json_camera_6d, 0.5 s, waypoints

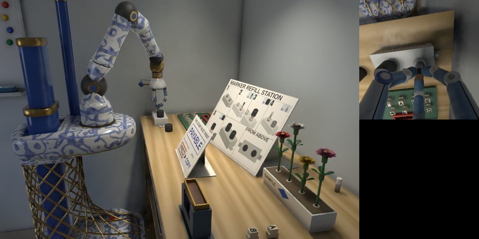R -117 -84 1528, 2 95 31, 45 -29 85, 9, tips 0 -12 146, 11 6 146, -12 6 147. Base. Camera 488, 0 -95 -31
{"arm": {"position": [-0.117, -0.084, 1.528], "rotation": [-0.892, -0.126, 0.433, 0.451, -0.286, 0.845], "gripper": 0.009, "thumb": [0.000, -0.012, 0.146], "index": [0.011, 0.006, 0.146], "middle": [-0.012, 0.006, 0.147]}, "base": [0.000, 0.000, 0.000]}

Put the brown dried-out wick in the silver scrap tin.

{"arm": {"position": [-0.074, -0.138, 1.507], "rotation": [-0.668, -0.202, 0.717, 0.742, -0.255, 0.619], "gripper": 0.000, "thumb": [0.000, 0.000, 0.139], "index": [-0.005, -0.003, 0.136], "middle": [0.005, -0.003, 0.137]}, "base": [0.000, 0.000, 0.000]}
